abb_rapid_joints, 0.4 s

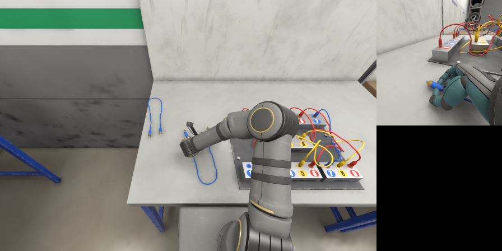R joints 16 51 45 119 65 -77 26, 520 62 -1, 74 8 -67, 10 -99 0, 4, tips 15 26 90, 16 48 92, 6 37 62. Torso joints 523. Base. Head 0 50. Camera 17 159 651, 64 0 -77, 0 -100 0
MoveAbsJ [15.6,50.7,45.0,119.4,64.6,-77.3,25.9], vmax, fine, tool0;
g_MoveTo 4.1;
Set_thumb [14.8,25.5,90.4];
Set_index [15.7,47.7,91.5];
Set_middle [5.6,36.8,61.6];
Set_torso [523.2];
Set_base [0.0,0.0,0.0];
Set_head [0.0,50.0];

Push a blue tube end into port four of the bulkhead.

MoveAbsJ [17.2,47.0,47.2,120.4,67.3,-76.3,23.6], vmax, fine, tool0;
g_MoveTo 0.0;
Set_thumb [14.8,32.0,88.3];
Set_index [15.8,42.6,89.3];
Set_middle [5.5,37.2,57.6];
Set_base [-0.1,0.0,0.0];
